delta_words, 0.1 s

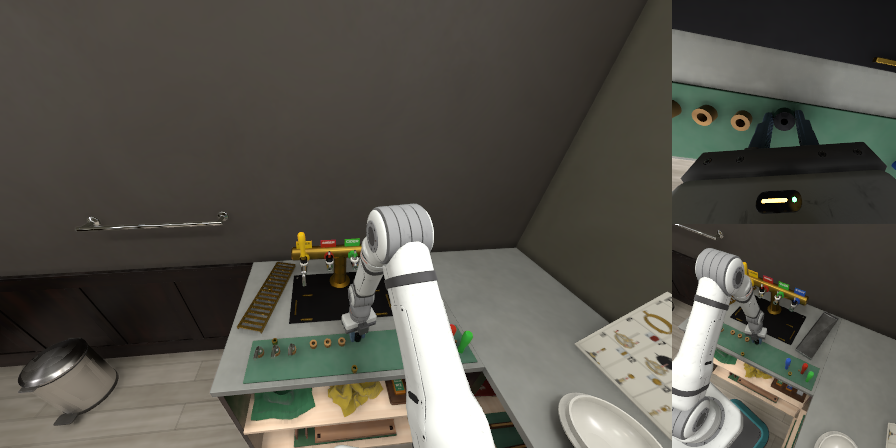R 79 783 480, 0 100 0, 94 0 34, 32. Base. Camera 806, 0 53 85, 100 0 0

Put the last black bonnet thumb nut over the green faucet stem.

R right 0 close 31 B500500500
